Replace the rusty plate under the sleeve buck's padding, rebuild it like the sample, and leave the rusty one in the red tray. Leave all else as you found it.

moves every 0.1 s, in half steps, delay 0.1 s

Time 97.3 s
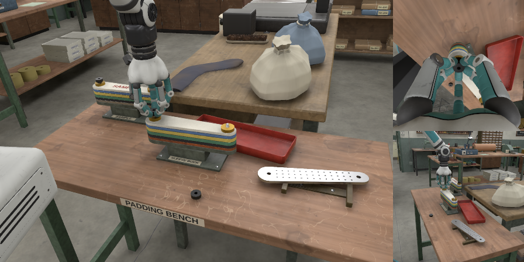C532 R465600440501600500599499484018t500483646i517496646m509515646r491513646l485494645e439466371

R499496497499398502500
R499496497500398500500
R499496497500396500500
R499496497500396500500m486475481
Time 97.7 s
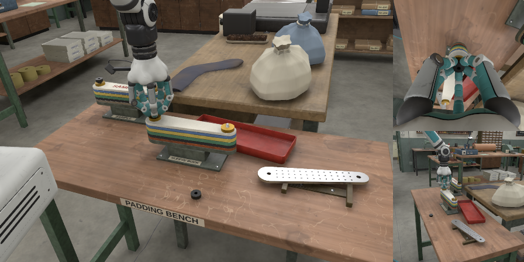C532 R465600440501600500582500558018t500483646i517496646m509515646r491513646l485494645e439466371

R499496497500398500500
R499496497500398500500
R499496497498396499500
R499496497498396499500
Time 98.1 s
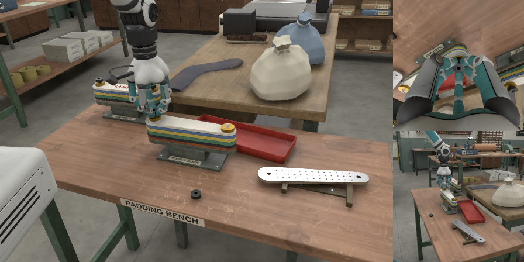C532 R465600440500600500519500598018t500483646i517496646m510515646r491513646l484494645e439466371

R499496497500396500500i473506481m486475480l523511483
R499496497499396502500
R497496497498398499500
R497496497500398500500
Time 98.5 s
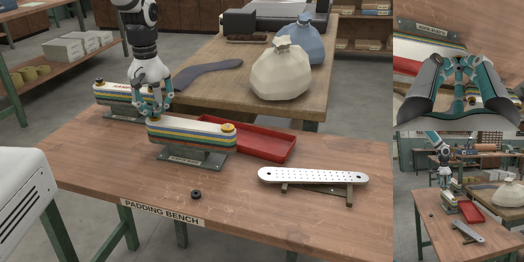C532 R465600440500600500444500583018t500483646i516495646m510515646r491513646l484495645e440466371

R499496497500396500500
R500498496500396500500
R500500496500398500500i473508481m486475481r514476481l523509483
R500500496500398500500
